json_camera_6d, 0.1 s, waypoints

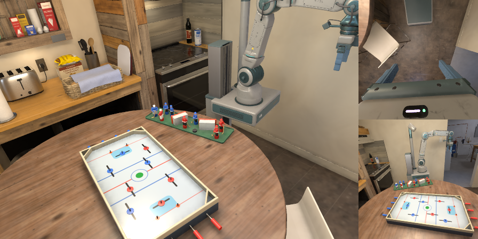R 679 -237 1018, 8 85 52, 66 -44 61, 110. Base. Camera 1677, -8 -85 -52
{"arm": {"position": [0.679, -0.237, 1.018], "rotation": [-0.747, -0.295, 0.595, 0.659, -0.441, 0.609], "gripper": 0.110}, "base": [0.000, 0.000, 0.000]}

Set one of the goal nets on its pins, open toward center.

{"arm": {"position": [0.679, -0.237, 1.018], "rotation": [-0.747, -0.295, 0.595, 0.659, -0.441, 0.609], "gripper": 0.110}, "base": [0.030, -0.002, -0.119]}
